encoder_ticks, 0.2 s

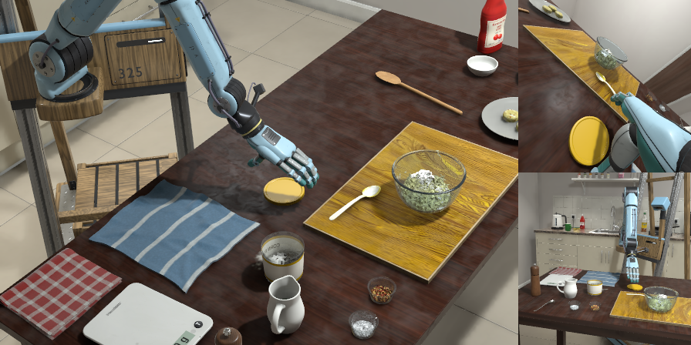R joints -53 36 1 119 -15 -14 14, 554 437 818, -4 5 -100, 55 83 2, 96, tips 15 -34 109, 21 128 109, 4 129 110, -13 129 107, -30 121 89. Torso joints 569. Camera 2147 253 2070, -79 6 -61, 12 99 -5
1445,2459,2064,3407,1880,1888,2206,96,15,-34,109,21,128,109,4,129,110,-13,129,107,-30,121,89,569

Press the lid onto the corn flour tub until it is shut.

1439,2468,2058,3408,1884,1878,2204,96,15,-23,117,21,118,117,4,118,118,-13,118,115,-28,111,97,569
